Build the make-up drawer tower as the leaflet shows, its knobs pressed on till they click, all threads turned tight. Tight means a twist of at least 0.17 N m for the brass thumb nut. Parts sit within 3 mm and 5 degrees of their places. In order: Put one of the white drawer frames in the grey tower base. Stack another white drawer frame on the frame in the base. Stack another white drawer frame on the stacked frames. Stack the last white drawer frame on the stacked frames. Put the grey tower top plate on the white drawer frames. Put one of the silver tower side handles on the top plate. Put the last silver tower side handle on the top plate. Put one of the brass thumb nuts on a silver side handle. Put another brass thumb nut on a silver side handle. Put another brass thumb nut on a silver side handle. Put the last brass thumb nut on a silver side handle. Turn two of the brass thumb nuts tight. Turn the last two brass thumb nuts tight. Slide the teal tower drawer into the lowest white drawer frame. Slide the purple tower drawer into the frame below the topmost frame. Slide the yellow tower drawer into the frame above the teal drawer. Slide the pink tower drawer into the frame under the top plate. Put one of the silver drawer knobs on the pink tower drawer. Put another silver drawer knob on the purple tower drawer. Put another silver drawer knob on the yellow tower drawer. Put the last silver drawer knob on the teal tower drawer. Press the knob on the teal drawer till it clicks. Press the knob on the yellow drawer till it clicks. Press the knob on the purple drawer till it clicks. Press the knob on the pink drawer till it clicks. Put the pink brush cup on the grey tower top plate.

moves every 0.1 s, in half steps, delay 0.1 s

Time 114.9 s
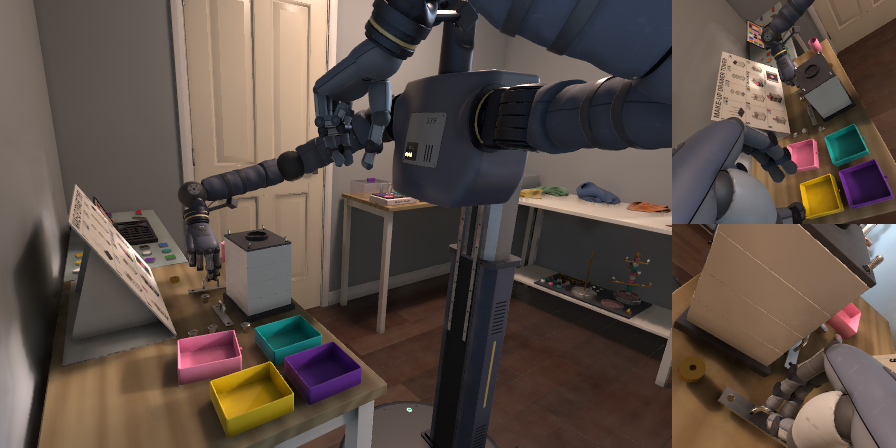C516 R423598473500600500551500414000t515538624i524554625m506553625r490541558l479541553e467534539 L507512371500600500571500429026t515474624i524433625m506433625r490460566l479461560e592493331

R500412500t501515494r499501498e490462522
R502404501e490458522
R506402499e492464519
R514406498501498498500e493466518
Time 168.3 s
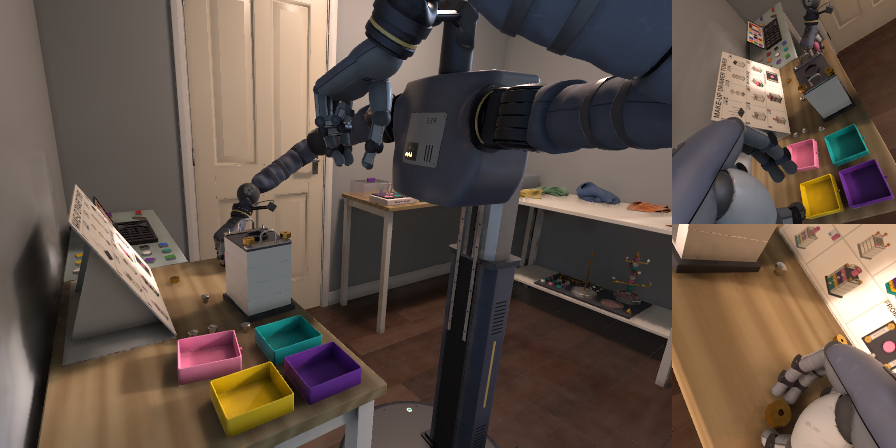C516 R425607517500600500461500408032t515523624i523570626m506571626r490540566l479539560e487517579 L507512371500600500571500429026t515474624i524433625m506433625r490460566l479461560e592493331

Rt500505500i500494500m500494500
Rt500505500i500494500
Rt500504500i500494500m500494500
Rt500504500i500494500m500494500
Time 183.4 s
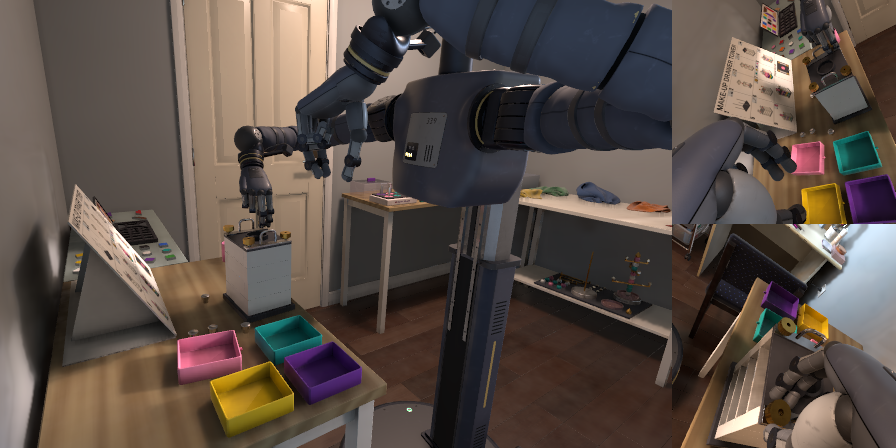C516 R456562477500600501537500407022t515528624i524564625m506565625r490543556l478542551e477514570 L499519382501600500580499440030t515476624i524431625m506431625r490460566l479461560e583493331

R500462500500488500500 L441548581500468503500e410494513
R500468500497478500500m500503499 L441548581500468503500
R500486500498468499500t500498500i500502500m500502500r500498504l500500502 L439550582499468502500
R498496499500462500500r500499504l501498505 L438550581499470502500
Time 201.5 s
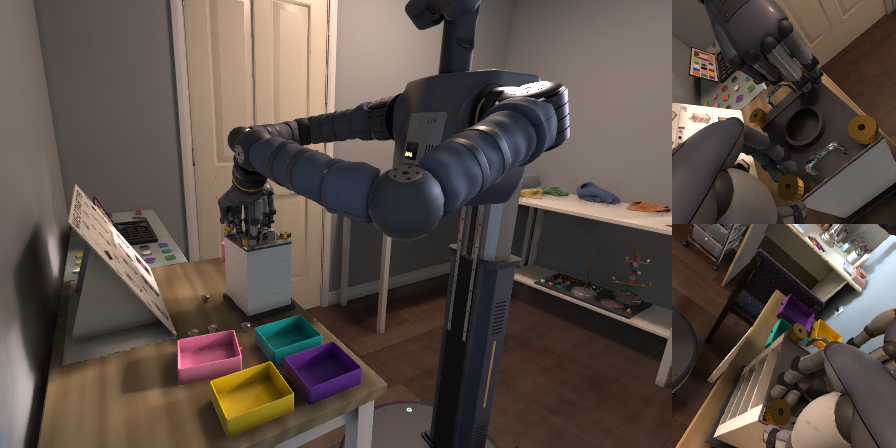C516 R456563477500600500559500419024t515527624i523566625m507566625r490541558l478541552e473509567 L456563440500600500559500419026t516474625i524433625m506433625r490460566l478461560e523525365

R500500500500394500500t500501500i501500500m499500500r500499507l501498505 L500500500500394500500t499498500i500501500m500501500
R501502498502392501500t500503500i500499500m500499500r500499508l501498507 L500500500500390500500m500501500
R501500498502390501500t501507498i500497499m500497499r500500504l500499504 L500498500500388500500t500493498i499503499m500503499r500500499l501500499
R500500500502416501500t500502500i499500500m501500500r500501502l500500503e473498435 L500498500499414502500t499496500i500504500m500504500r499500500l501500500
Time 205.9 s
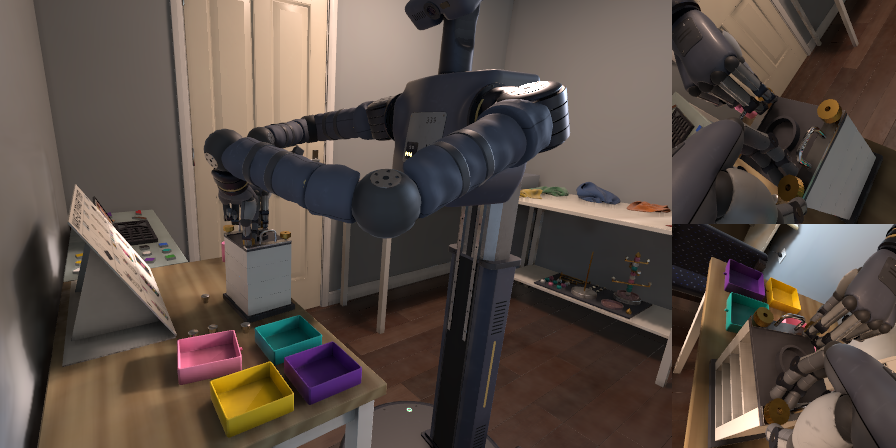C516 R456563477500600500509500400020t513530624i524565625m506564624r490540560l478540555e480506574 L455563440500600500508500400020t518471624i524436625m506436625r490460561l479461555e519528374

R502500497500408500500m500501500 L503500500500408500500e539532467
R501500498500400500500t500499500e450516434 L503500500500400500500e536546487
R500500500500396500500i500499500 L500500500500396500500
R500498500500394500500 L500498500500394500500t499501500i500499500m500499500r500500502l501500502
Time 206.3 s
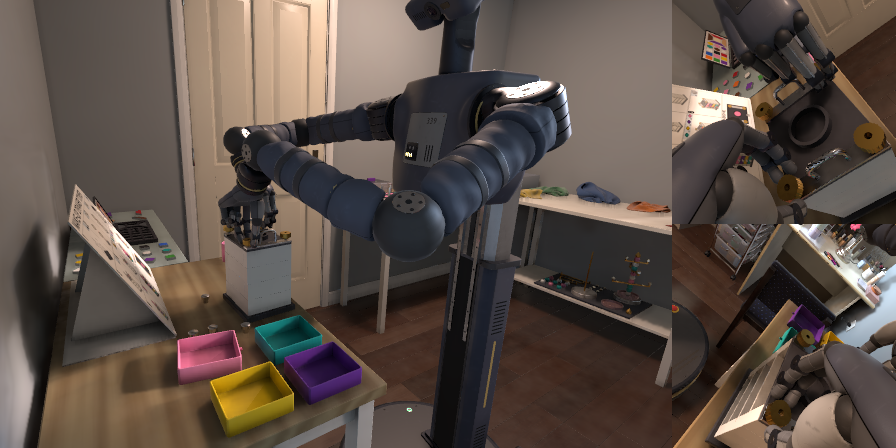C516 R456563477500600500568500427023t513528624i524566625m506566624r490540560l478540555e472510565 L456563440500600500568499427023t517472624i524433625m506434625r490460561l479461555e525534368

R501500498500392500500t502503501i500497501m500498501r500500506l500499505e453508411 L500500500500392500500t498500500i500501500m500500501r500500505l500500504e497530533
R500500497500388503500t502502500i500501500m500501501 L500500500500388500500t498496500m500501500r500500504
R500500500502404501500t502507499i500499500m500499500r500500503l501500502 L500500500499402502500t499492498i500503499m500503499r500499500l500500499
R500500500502446501500t501510497i499498499m500497499r500500497l501501497 L502498501499444502500t500489497i499504499m500504498r500500497
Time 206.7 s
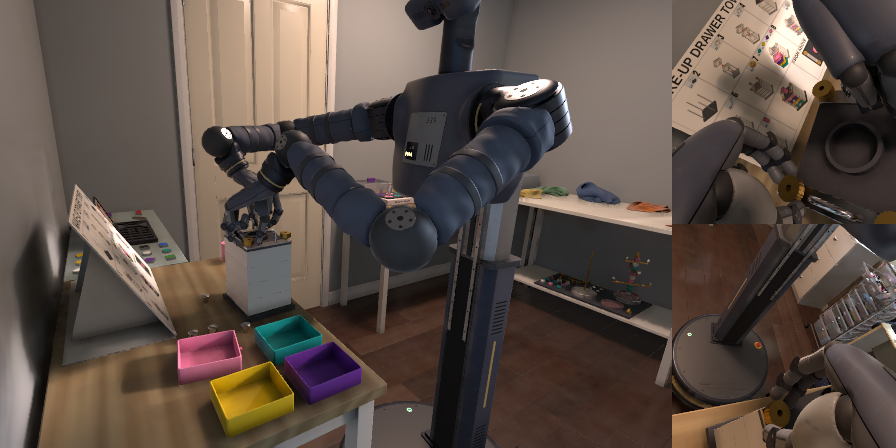C516 R457563476500600499600500497022t516528625i524565625m506565625r490540565l478539559e462512547 L455563440500600501600500497023t515472624i524434625m506434625r490460565l478461559e526540374

R500500500502500501500t500510497i499497499r500500497l501501497 L502500501498500499500r500500497l501499497
R501500498502556501500t499511497i499496499m500496499r500500497l501500497e513492538 L499500502498558499500t502490498i500503500m500503500r500500497l501499498
R503500500502596501500r500500497l500500498 L498500499498596499500m500502500r500500497l501499498
R502500501500610500500t500511497l500500498 L500500500498610499500l500500498
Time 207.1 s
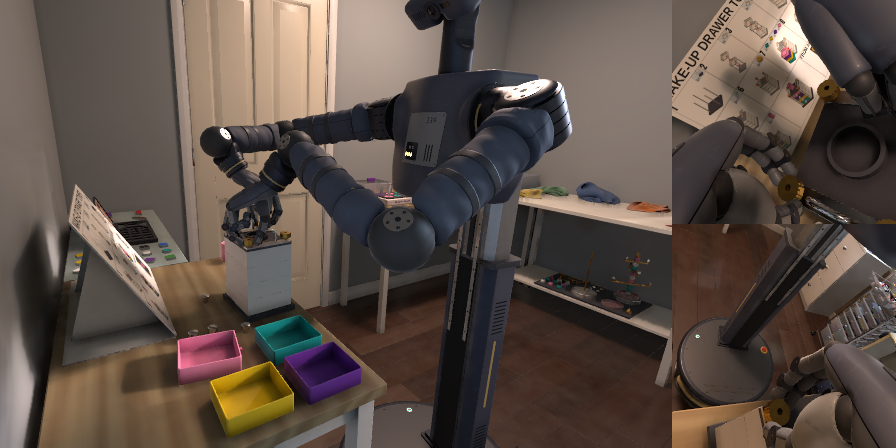C516 R456563476500600500599500485018t515530624i523564625m506563624r490540562l479539556e461512545 L456563440500600500599500484019t514470624i523436625m506437624r490460562l479460555e525541375

R502500501500612500500t502511497r500500497l500500498 L499500502500610500500t501490497i499504499m500503499r500500497l500500498
R500498500500610500500r500501497l500501498 L499500502501608498500i499505498l500500498e488458480
R500498500499606502500l500501498 L499500502503604500500i499505499r500499497l500499498e475454496
R500500500499602502500l500501498 L499500502503600500500t501490498l500499498
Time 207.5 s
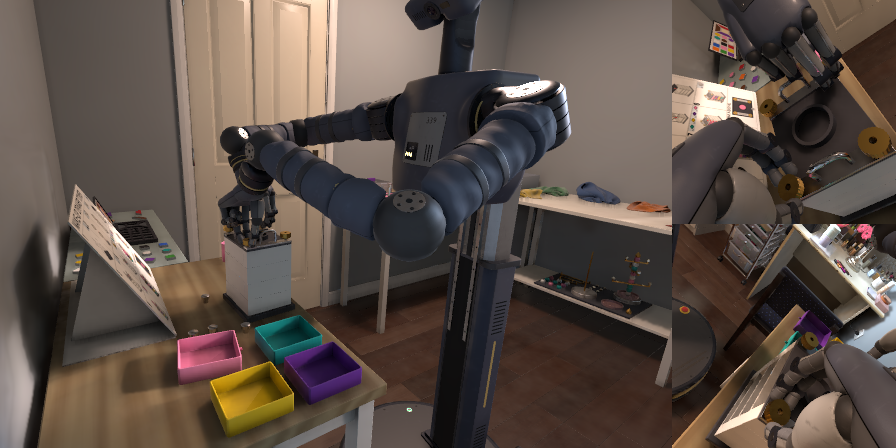C516 R456563477500600501559501419018t515530624i523564625m506563624r490541558l479540553e470510563 L455563439500600499558499419018t515470624i523436625m506438624r490460558l479460553e526533368

R502498501497596500500t502508498r500501499 L502498501502596501500t500492498i500504499
R502498501497566500500t501503500i500499500m500499500r499500500l500500501 L502498501500568500500t500497499i500501499m500501500r500500501l500501500
R501498498498528499500t500499500i500501500m500501500r500500501 L502500501500530500500t500501500i500499500m500499500r500501501l500501501
R501500498500478500500t500498500i500502500m500502500 L500500500500476500500t500501500i500497500m500498500
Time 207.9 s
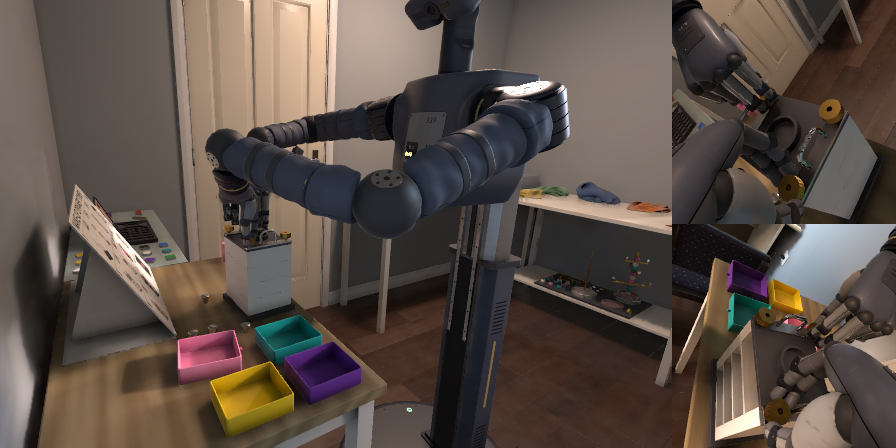C516 R456563477500600500506500400019t515530624i523564625m506564625r490541557l478541552e479507574 L455563440500600500506500400019t514471624i524436625m506438624r490459557l478459552e519528373

R501500498502434501500t500498500e471508469 L501500498500432500500t500501500m500497500
R501500498500408500500 L502500497500408500500i500499500m500498500e539528464
R500498497500400500500t500499500 L501500498500402500500i500501500e538546484
R498498499500396500500 L500500500502398501500t500501500i500501500m500499500r500500502l501500502
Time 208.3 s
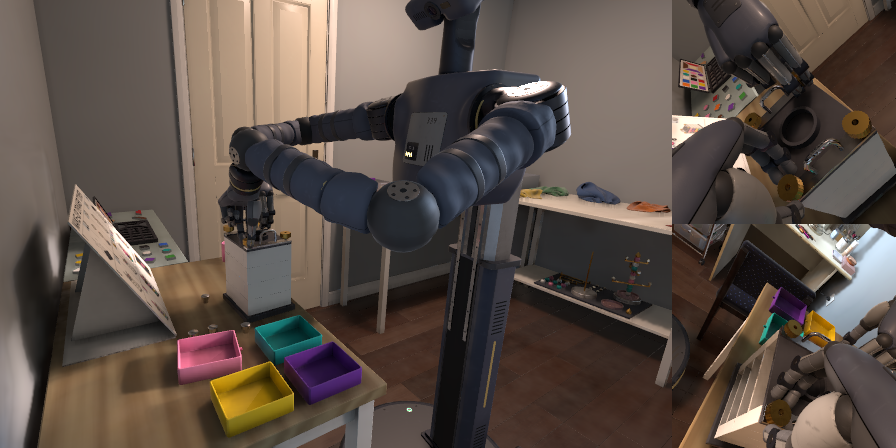C516 R456563477500600500552500415023t515528624i523566625m506565625r491541558l478541553e474508569 L456563439500600499552499415023t514472624i524434625m506435624r490460558l478460552e523531368

R500500500500394500500 L502500501500394500500i500500501m500499500
R503500500500392500500i500497500m500498500r499499508l501498507e453508414 L500500500500390500500t501497500i500503500m500502501r500500508l501501507
R501500498502390501500t500504500i500499500m500499500r499499507l501498506 L500500500500388500500i500501500m500500501r500500506l500501505e483530553
R500500500502400501500t501508498i500498499m500497499r500500503l500500503 L500498500499400502500t501492499i500502499m500502500r499499502l500500502
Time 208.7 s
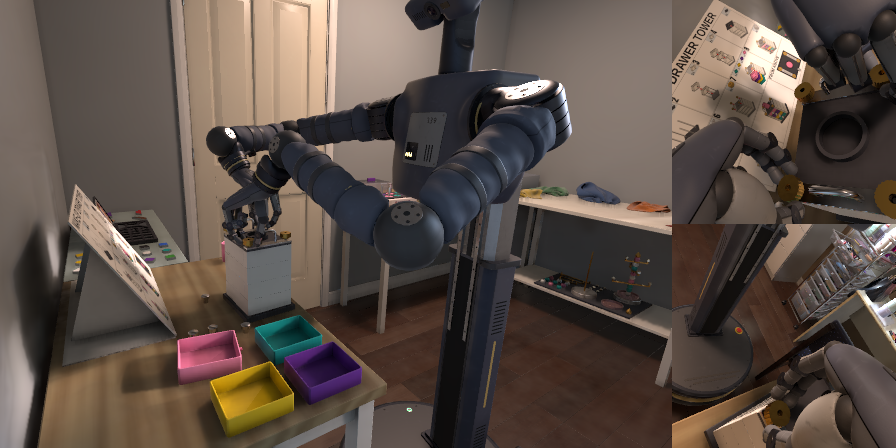C516 R457563476500600499597500476023t515527624i523565625m506565625r490540562l479539557e464512552 L455563439500600500597500475022t515472624i524435625m506435625r491460563l479461557e526538371

R500500500503440500500t501512497i500497499m500496498r500500497l500500497 L502498501499440502500t501489498i499503499m500503499r500500497l500500497
Rr500500497l501500497 Lt501490497r500500497l501500497
Rm500497499r500500497l501501498 Lt503489497i499504499m500504499r500500497l501499498
Rr500500497l501501498 Lt503489497i500505499r500500497l501499498
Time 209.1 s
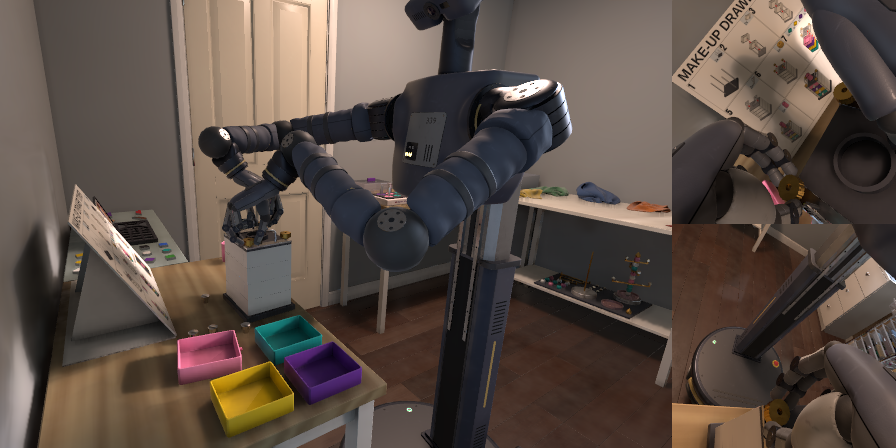C516 R456563476500600500599500512018t516530624i524564625m506563624r490540562l479539556e460512542 L456563440499600501599501512018t513470624i523436625m506437624r490460562l479461556e524542379

Rl500501498 Ll500500498
Rr500501497l500500498 Lr500500497l500500498
R502500501500514500500r500501497l500500498 L499500502498514499500l500500498
R502500501500556500500l500501498 L499500502500556497500r500499498
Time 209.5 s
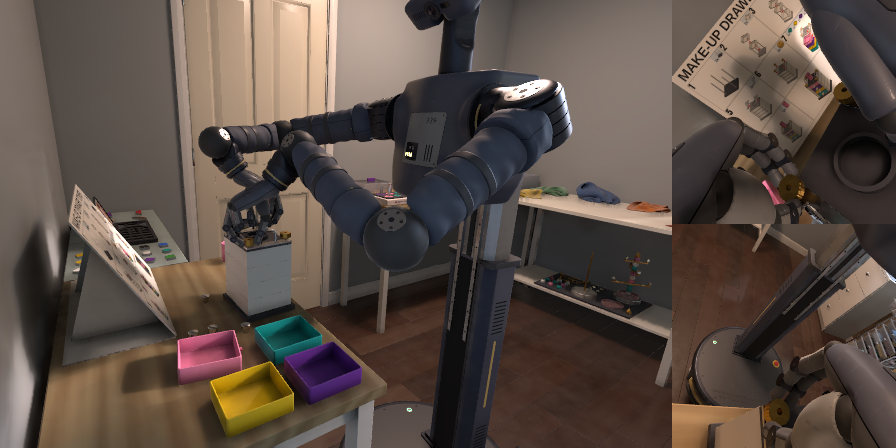C516 R456563476500600500599500511018t516530624i524564625m506563624r490541559l479540553e460512542 L456563440499600500599501511018t513470624i524436625m506438624r491460559l479460553e524542379

R502500501502594501500r500501498e529498572 L499500502500594497500
R502500501500608500500i499497499l500501499 L499500502500608500500r499499499l500499499
R502500501500608500500r500501499l500501499 L499500502500608500500
R502500501500608500500t501510498r499501499e549482586 L500500500503606500500e492462478
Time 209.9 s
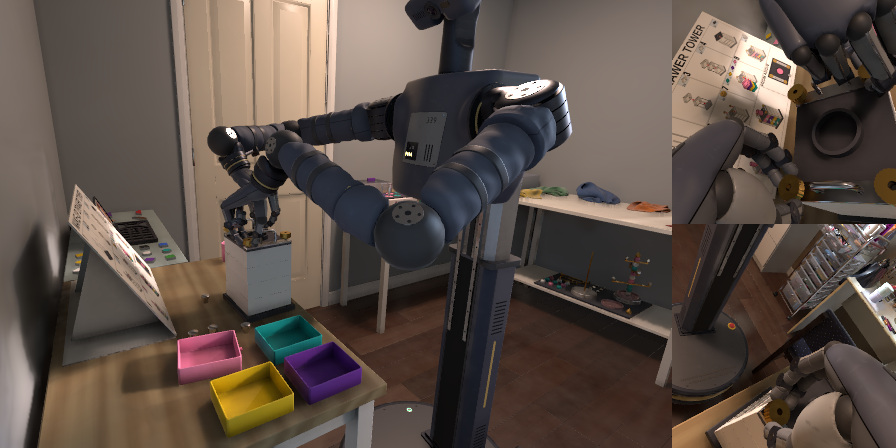C516 R456563476500600500586500449018t515530624i524563624m506563624r490542556l478541551e465512554 L455563439500600499586499449018t514470624i524436625m506438624r490459557l479459552e527538370

R502498501499606502500 L502500501503604500500r500499499l500499499e477456494
R502498501499602502500 L502500501502602501500
R502500501497596500500t501508498r500501500 L502500501500598500500t501491498i499504499m500502499
R500500500497568500500t501503499i500499500m500499500 L502498501501570498500t501496500i500502500m500501500
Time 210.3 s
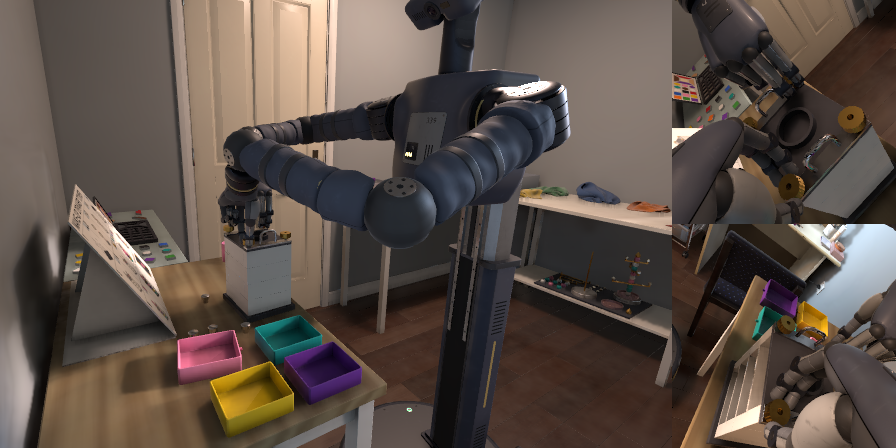C516 R456563477500600501527501404018t515530624i523564624m506563624r490542556l478542551e476508570 L455563439500600500528500404017t515469624i524436625m506438624r490458556l478458551e523530369

R500498500498532499500t500499500i500501500m500501500r500499500 L502500501500534500500t500501500i500499500m500499500r500501501l500501501
R500500500500482500500t500498500i500502500m500502500r500499500 L502500501500482500500t500502500i500498500m500498500
R500500500502436501500t500498500 L503500500500436500500t500502500i500497500m500497500
R501500498502410501500 L503502500500410500500i500498500e540526463
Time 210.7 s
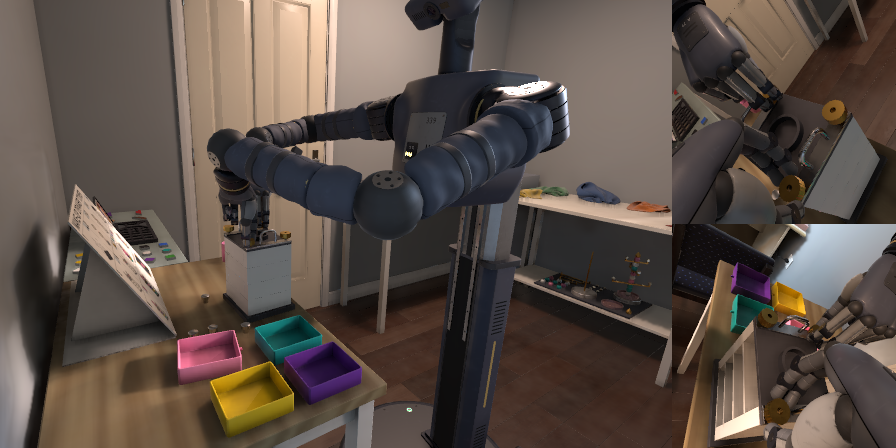C516 R456563477500600500518500402022t515529624i524566625m506565624r490542556l478542551e479507574 L455563440501600500518500402022t514473624i524435625m506437624r490459557l478459552e519528373

R501500498500400500500 L501500498500402500500e539544483
R501500498500398500500i500499500 L500498500500398500500t500501500m500498500r500500502l501500502
R500500500500394500500t500499500m500501500r500500502l500499501e448510418 L500500500499394502500i500499500m500498500r500500504
R500500500500392500500t500503501i500498501m500498501r500498510l501497509 L500500500499392502500t501497500i500504500m500502501r500501509l501502507e499530527
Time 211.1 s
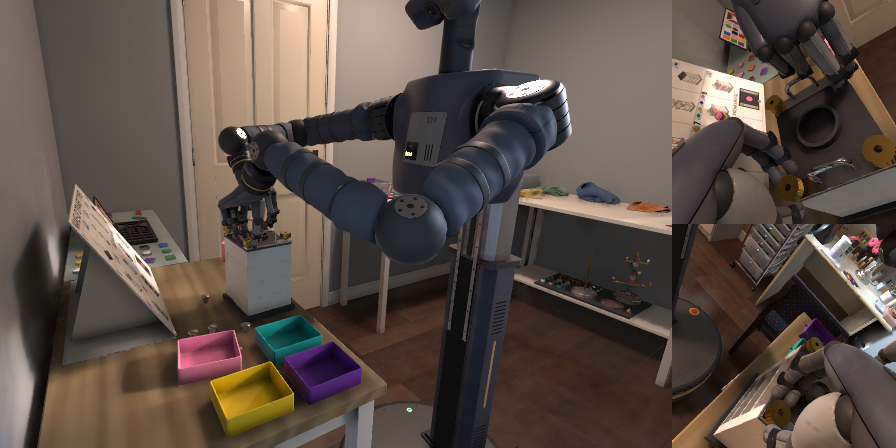C516 R456563477500600500579500438023t515527624i523566625m506566624r490542556l478542551e470511562 L455563440501600500579499438024t514473625i524433625m506434624r490459558l478459553e526535368

R501500498502390501500t500499500i500498501 L500500500502388501500t501495499i500501500m500501500r500500507
R501498498503398500500t501503499i500501500m500499500l501499506 L500498500500396500500t501490498i499503499m500503499r500500502l500501503
R500498500503436500500t501508498i500499499m500498499r500501500l500501500 L502498501499436502500t500498500i499500500m501500500r500500501l500500502
R500500500502488501500t501513497i500497499m500497498r500500497l501500497 L500498503497488500500t501494499i500502500m500502500r500500499l501500500
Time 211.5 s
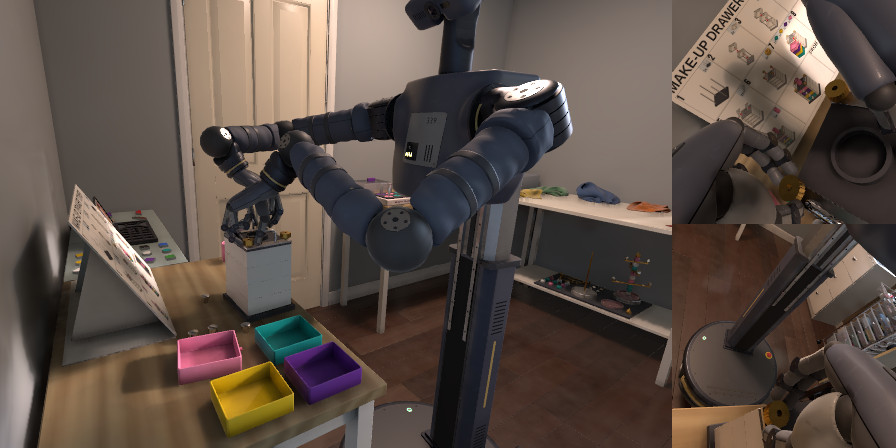C516 R457563476501600499600499508022t515528624i523565625m506564625r490540566l479539559e461512544 L456563439500600501600500508020t514471624i523435625m506436624r490460565l479461558e525541377

R500502500502548501500r500500497l501500497e511494532 L499500502498548499500t502490497i500504499m500503499r500499498l500499498
R502500501500590500500i499496499m500496499r500500497l501500497 L499500502498590499500t503488497i500505499m500504499r500500497l501500497
R502500501500608500500r500500497 L500500500500608500500t503488497m500504499r500500497
R502500501500610500500l500500498 L498500499500610500500t501489497i499504499r500500497l501499498
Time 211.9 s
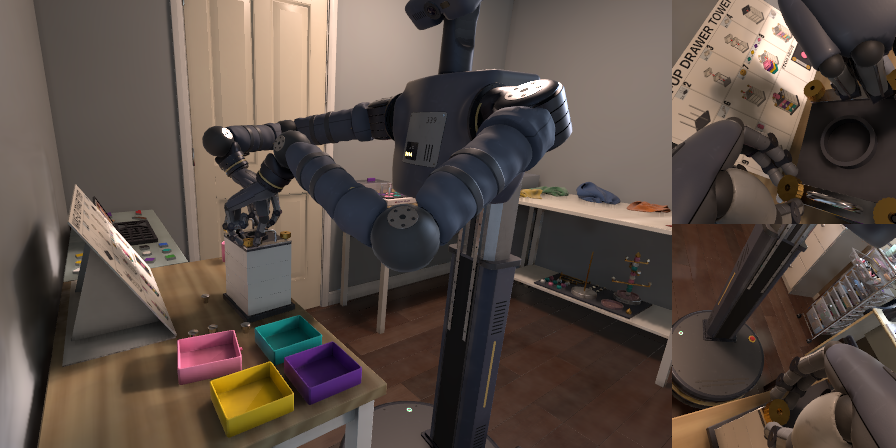C516 R456563476500600500595500469018t515530624i524564625m507563624r490540562l479539556e463511549 L456563440500600499595500469018t515470624i524436625m506437624r490460563l479461557e526539373

R502500501500610500500t502511497r500500497l500500498e551484587 L497500500501608498500t500489497r500500497l500500498e492460475
R500500503498608499500l500500498 L499498502503604500500l500500498e478456493
R499500502497604500500 L500498500503600500500t499489497r500500497l500500498
R500500500499600502500t502509498r500501498l500500499 L499500502501598498500t499491497i500504499m500502499
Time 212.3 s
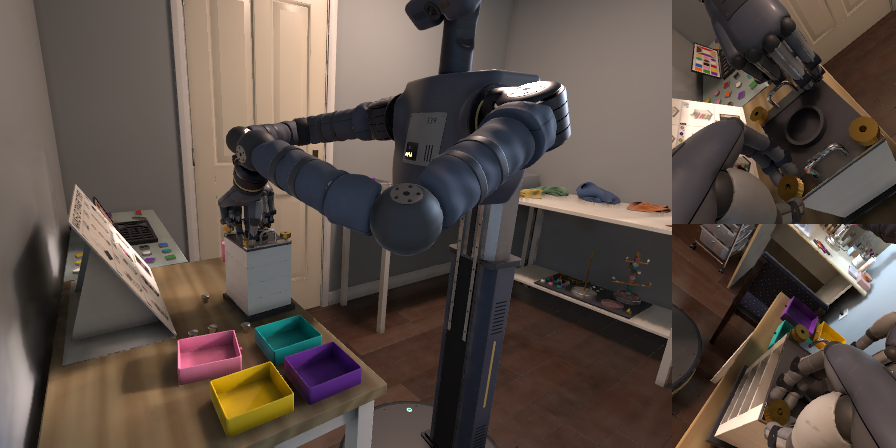C516 R456563477500600501546500411018t515531624i523564625m507563625r490540559l479540553e473509566 L455563440500600499546500411018t515470624i523436625m506438625r490460560l479460554e525531368

R502500501497574500500t500504499i500498499m500498499r500500499 L499498502500574500500t500496499i500502500m500501500r500500499
R500500500498538499500t499499500i500499500m500501500r500500501l500500501 L499498502502538501500t500501500i500499500m500500499r500500502l500500501
R500500500500488500500t500498500i500501500m500502500 L500500500500488500500t500501500i500498500m500498500r500500502
R501500498500440500500t500497500i500502500m500502500 L501500498500440500500t500502500i500497500m500497500e527506463
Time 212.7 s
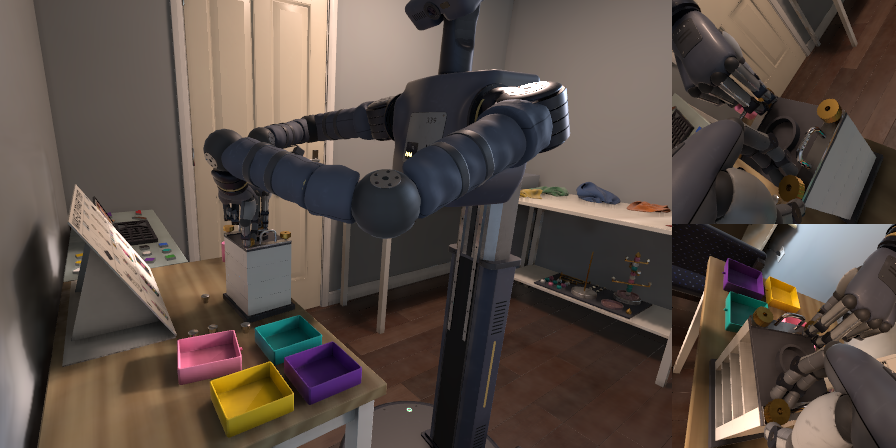C516 R456563477500600500506500400020t514529624i524565625m507564625r490540558l479540553e480506574 L455563440500600500506500400020t516472624i524436625m506437624r491460559l479460554e518528374

R501500498500412500500 L501502498500412500500i500497500e540522460
R500500497500400500500 L501500498500402500500i500499500m500498500e539546483
R500500500500396500500t500499500m500501500 L500500500500398500500t500501500m500498500r500500502l500500502
R500500500500394500500m500502500r500500503l500500502e448510420 L500500500500394500500i500499500e515536510
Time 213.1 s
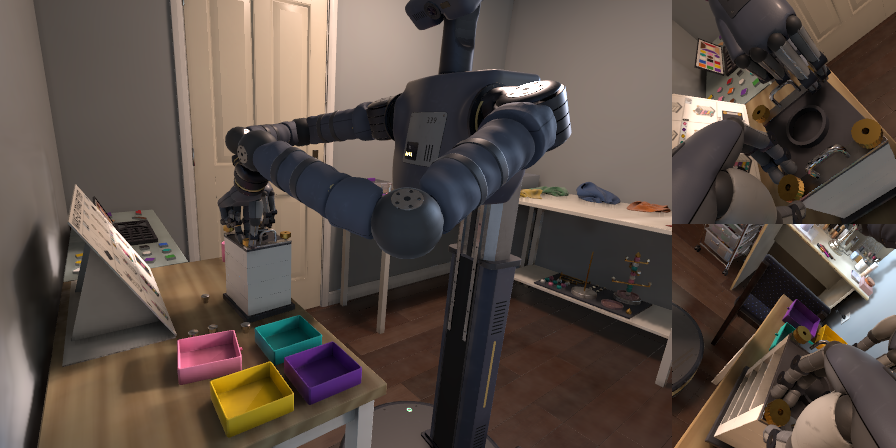C516 R456563477500600500564500423024t515527624i524566625m507566625r490540559l478540554e472509566 L455563440501600500564499423024t515473624i524433625m506434624r491460560l479460554e525533368

R501500498500394500500t500503501i500498501m500497501r500500507l500499506 L502500501500392500500t500497500i500503500m500503501r500500506l500501505
R501498498500390500500i500497501 L502500501500388500500t500496499i500501500m500501500r499500504
R500500500502394501500 L500498500499394502500t500492498i500503499m500502499r499500501l501500501
R500500500502432501500t501504499i500500499m500500499r500500501l501501500e478494447 L502498501499432502500t500499500i500499500m501500500r500500501l500500501
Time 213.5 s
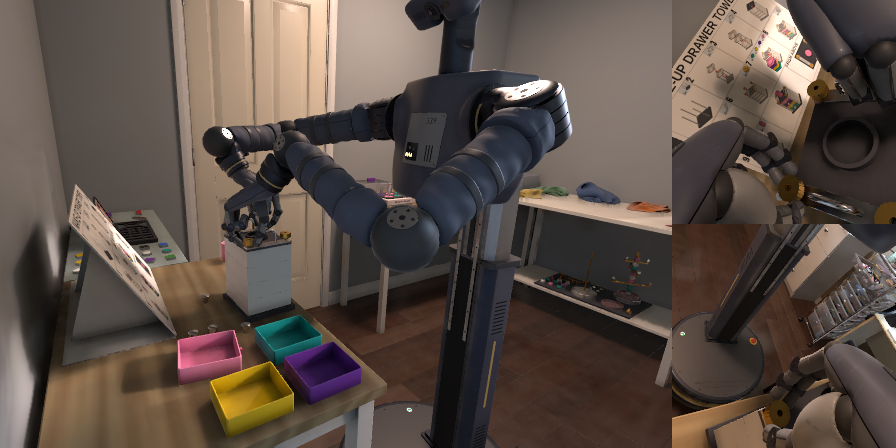C516 R456563476500600499600499491022t515528625i524564626m507564626r490540566l478539559e463512549 L456563440500600501600500491022t515472624i524435625m506435625r490460565l478461559e526540373

R500500500502482501500t500503499i500499499m500499499l501501500 L500500503497480500500t501495499i500501500m500502500r501500500l501500500
R500500500502542501500t500503499i500499500 L500502500498540499500t502491498i500503500m500504500r500499498l500500498
R502502501500588500500t500503499i500501500m500499500 L500502500500588497500t502488497i499505499m499505498r500500497l501500497
R500500503500608500500t501507498i499499499m499498499r500500499l500500499 L498500499498608499500
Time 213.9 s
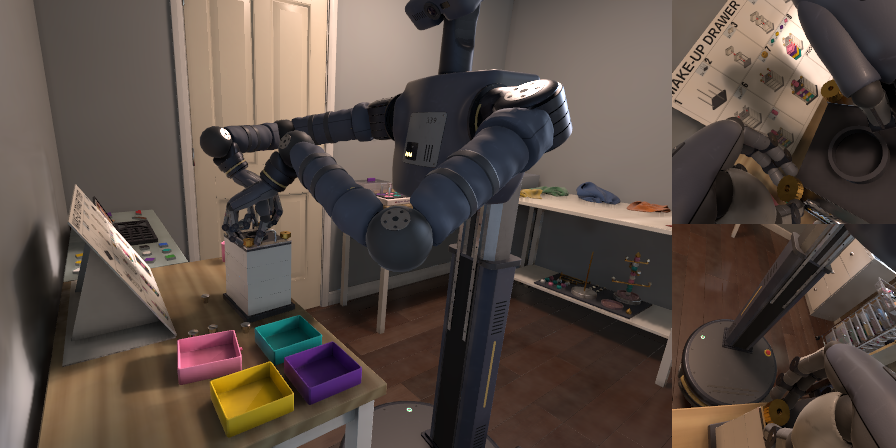C516 R456563476500600500599500490021t514529625i524564625m507564625r490540566l479539559e461511544 L456563440500600500600500490019t515470624i524436625m506437625r490459564l479461558e525541377

R500500503500610500500t503512497i499497499m499496499r500500497l500500497e546488590 L498500499500610500500r500500497l501499498
R500500503500608500500t502512497i499496499m500495498 L498500499503608500500t499490497l501500498e494458472
R502498501498606499500t502512497i500496499r500500497 L497498500503606500500i500504499m500503499r500500497l500500498
R502500501498602499500i500495499m500495498r500500497l501500498 L497498500502604501500r500500497l500500498e467460512
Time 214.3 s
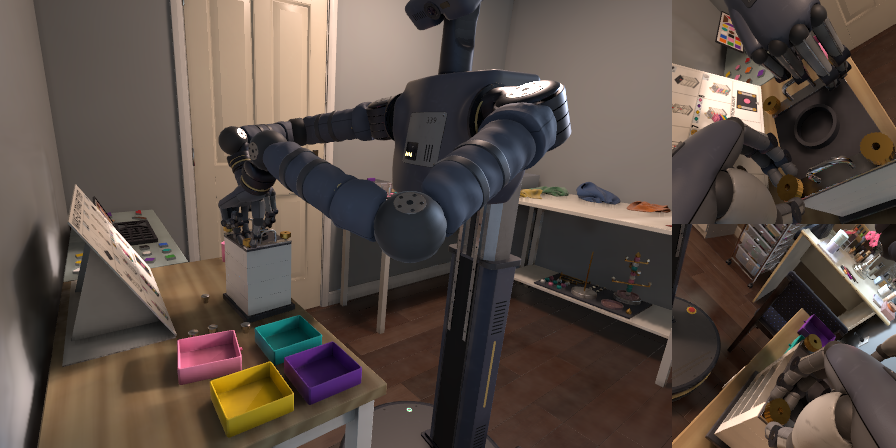C516 R456563477500600501563501422018t514531624i523564625m506563625r490540563l479540557e470509562 L456563440501600499563499423018t516470624i523436625m506437624r490460561l479460555e526534368

R502500501499600502500t502510497 L499498502502600501500
R502498501499576502500t501505499i499498500m500498499r500500499l500500499 L499498502503578500500t499495499i500502500m500502500r500499500
R501498498497542500500t500499500i499500500m501500500r500500502l500500501 L499498502503544500500t500501500i499500500m500500499r500500502l500500501
R501500498498494499500t500498500i499502500m500501500r500500502 L499500502500494500500t500502500i499498500m500498500
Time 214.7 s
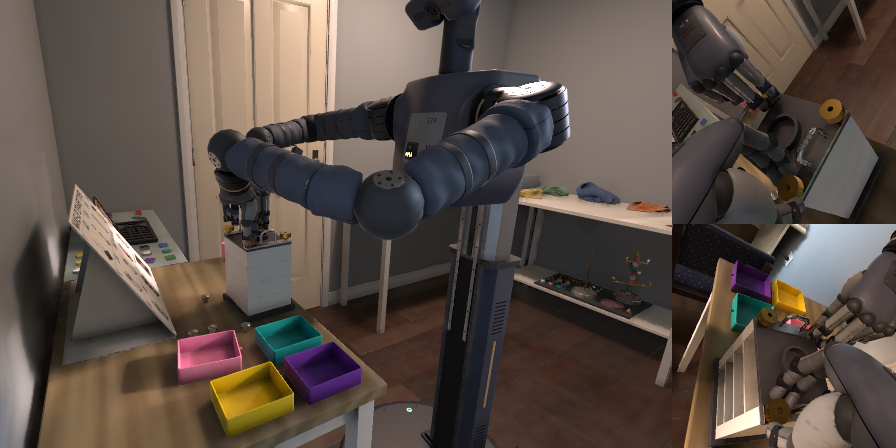C516 R456563477500600500507500400019t513531624i524564625m507564625r491540561l479540555e479506574 L455563440500600500507500400019t516470624i524436625m506437624r491459559l479460553e519528373

R500500500500444500500t500497500i500503500m500503500l500500501 L500500500500444500500t500502500i500497500
R500500500500414500500 L501500498500414500500i500498500
R501500498500402500500e452514438 L501500498500404500500m500499500e539544480
R501498498499398502500t501499500i500499500m500501500 L503500500501398498500m500498500r500500502l500500502
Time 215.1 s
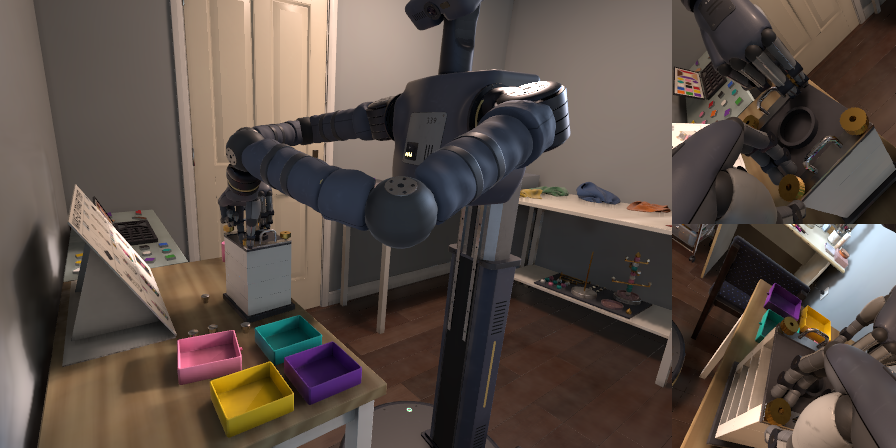C516 R456563477501600500547500412024t513528624i523567625m507567625r491540563l479540556e475508569 L455563440500600499547499412023t516473624i523434625m506435624r491460561l479460554e523529368

R500498500499394502500t501499500i500499500r500500502l500500502 L502500501503394500500t500501500i500499500l501501502e518540512
R500500500500392500500t502503500i500497500m500497500r499501503l500500503 L500498500500392500500t499497500i500502500m501501501r499500505l500501505
R501502498502390501500i500499500m500499500 L500500500500390500500t499498500i501500500m500500501
R501502498502394501500t501507498i500498499m499497499r500501499l501500500 L500500500499392502500t500494499i500502500m500502500r500500501l500499501
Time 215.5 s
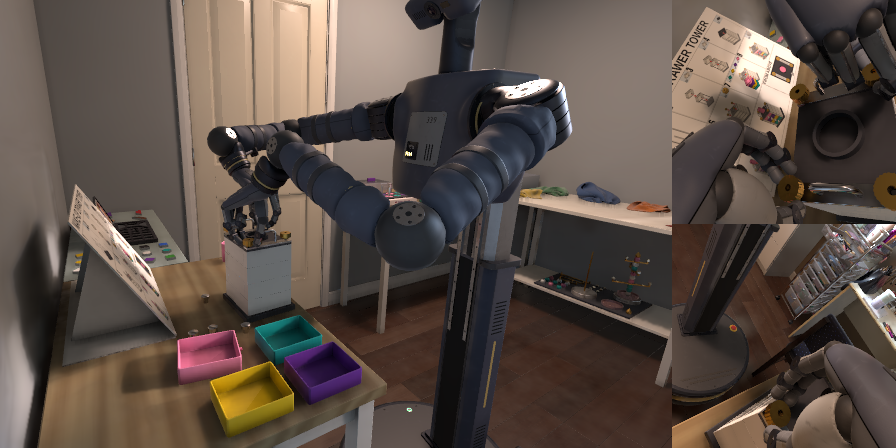C516 R456563477500600499595499470023t514528624i523565625m507566625r490540565l479539559e465511554 L456563440501600500595500469023t515472624i523434625m506435625r490460564l479461558e527538370

R498500499502428501500t501511497i500497499m499496498r500500497l501500497e477496443 L502500501499426502500t501490497i500504499m500503498r500500497l501500497
Rt500511497i500497499r500500497 L500500503t502489497m500504498l501499497
R503500500502494501500i500497499r500500497 L499500502498494499500i499504499r500500497l501499497
R503500500r500500497l500500498 Lt503490498m500502500r500500497l501499498
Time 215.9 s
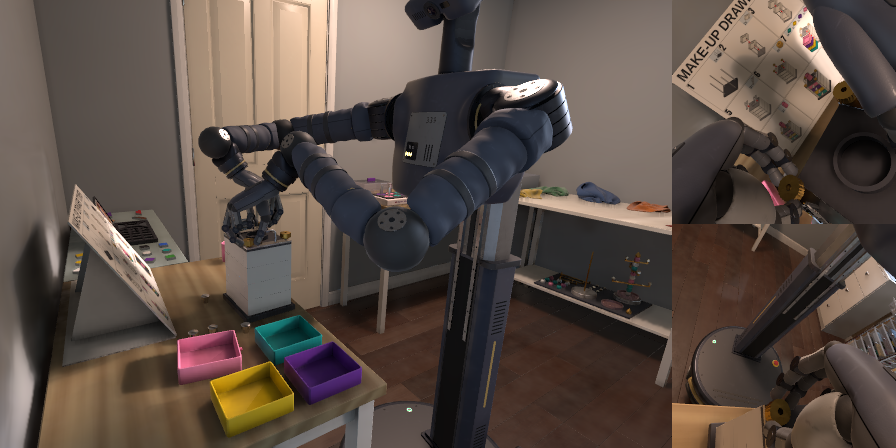C516 R456563477500600500599500512019t516530624i524564625m506564624r490540563l479540556e460511542 L456563440499600501599501512018t513470624i524436625m506437624r490460562l479461556e524542379

Rt500510498l500500498 Ll500500498
Rr500500497l500500498 Lr500500497l500500498
R503500500500506500500l500501498 L500500500498506499500l500500498
R502500501500544500500t499510497r500501497l500501498 L499500502498542499500r500499497l500499498
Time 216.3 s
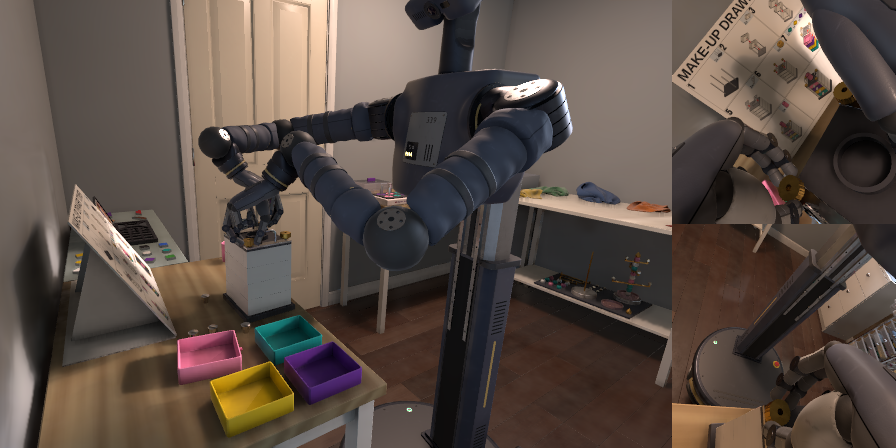C516 R456563476500600500599500512018t517530624i524564624m506563624r490540560l479540554e460511542 L456563440499600500599501512018t513470624i523436625m506438624r490460559l479460554e524541379

R502500501502586501500l500501498 L499500502500586497500i500503499l500499498
R502500501502608501500l500501498 L500500500501608498500
R502500501499610502500t501510497r500501499e544488589 L499500502501610498500r500499499l500499499
R500500500499608502500i499497500l500501499 L499500502501606498500t501489497i500505499m500502499e494460472
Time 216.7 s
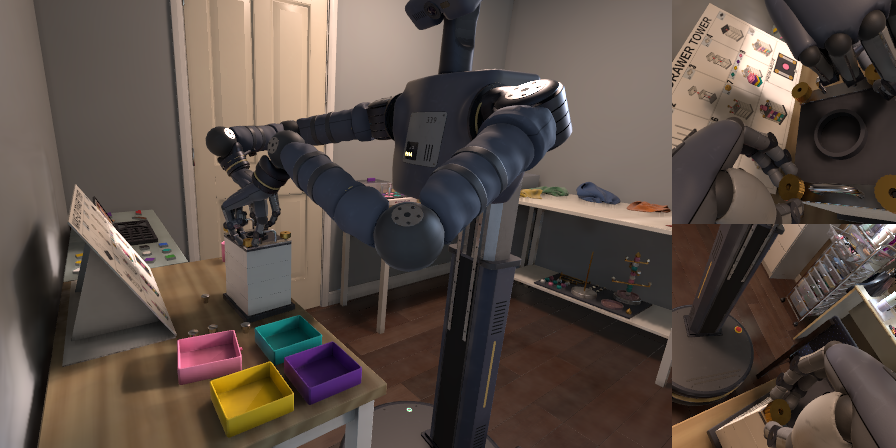C516 R456563477500600501589500454018t515530624i524564624m506564624r490541557l478541552e464512552 L456563439500600499588499453018t515470624i523436625m506438624r490459557l478459552e527538371

R500500500497606500500r499501499 L500500503503604500500r499499499
R500500500498602499500 L500500503502602501500r499499499e471462510
R500500500500600500500 L500500503502600501500
R500500500499580502500t500505499i500498499m500498500 L502500501503580500500t501495499i500502500m500501500
